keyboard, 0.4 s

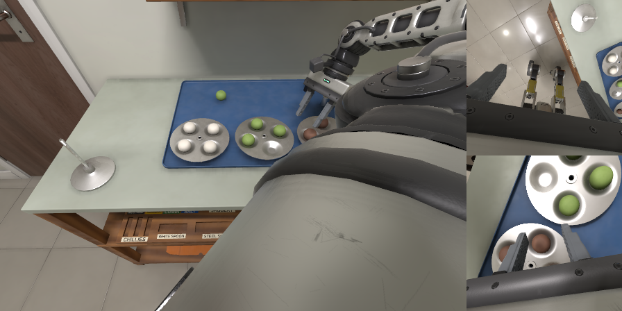R 217 389 443, -33 91 -26, -61 1 79, 52. L -395 46 106, 0 100 0, 63 0 78, 110. Base. Head -51 52. Camera 480, 0 79 62, 100 0 0

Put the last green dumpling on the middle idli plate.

R> a78 r2 w59 e23
